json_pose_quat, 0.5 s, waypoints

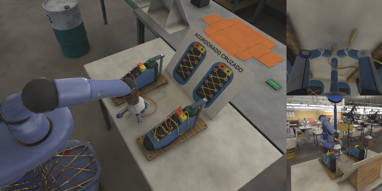R 530 -157 25, 21 0 -98, 37 93 8, 15, tips 0 -15 133, 13 8 132, -13 8 132. Base. Camera 282 -612 856, 31 53 -79, 86 -51 0
{"arm": {"position": [0.530, -0.157, 0.025], "rotation": [0.105, 0.189, 0.976, 0.019], "gripper": 0.015, "thumb": [0.000, -0.015, 0.133], "index": [0.013, 0.008, 0.132], "middle": [-0.013, 0.008, 0.132]}, "base": [0.000, 0.000, 0.000]}

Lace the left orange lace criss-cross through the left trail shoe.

{"arm": {"position": [0.547, -0.152, 0.023], "rotation": [-0.004, 0.031, 1.000, -0.003], "gripper": 0.014, "thumb": [0.000, -0.016, 0.133]}}
